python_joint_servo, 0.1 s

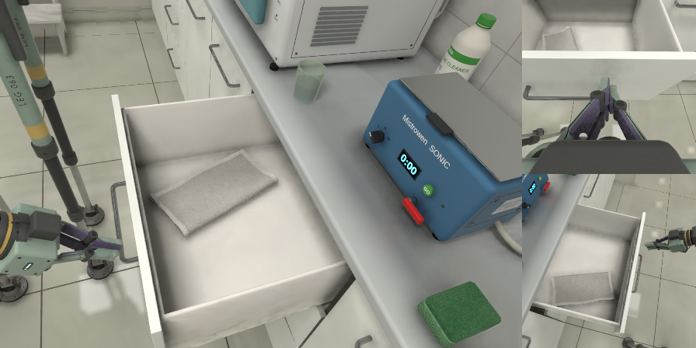R joints 51 64 -80 140 84 -68 -6, 527 274 818, 0 75 -67, 100 0 0, 0. Torso joints 566. Camera 859 340 1380, -58 33 -75, 34 93 14
arm.servo_j([0.886, 1.111, -1.398, 2.437, 1.467, -1.187, -0.105])
arm.gripper.move(0.000)
torso.move(0.566)

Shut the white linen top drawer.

arm.servo_j([0.967, 1.022, -1.524, 2.433, 1.396, -1.117, -0.200])
